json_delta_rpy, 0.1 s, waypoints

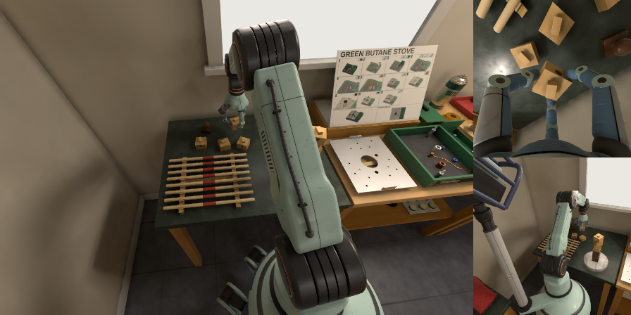R 437 -377 95, 1 0 -100, 88 -47 1, 48, tips 0 -31 145, 29 15 146, -29 15 146. Base. Head -52 51. Camera 22 150 682, 39 -49 -78, -79 -62 0

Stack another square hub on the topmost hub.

{"arm": {"position": {"x": -78.1, "y": 2.4, "z": 70.0}, "rotation": {"roll": 0.2, "pitch": 0.3, "yaw": 17.6}, "grip": 0.24, "thumb": {"thumb_x": 0.0, "thumb_y": 3.2, "thumb_z": -0.9}, "index": {"index_x": -8.9, "index_y": -3.0, "index_z": -2.0}, "middle": {"middle_x": 8.6, "middle_y": -3.6, "middle_z": -2.2}}, "base": {"forward": 0.2, "left": 0.2, "turn_left": 0.0}, "head": {"pan": 0.4, "tilt": 0.0}}
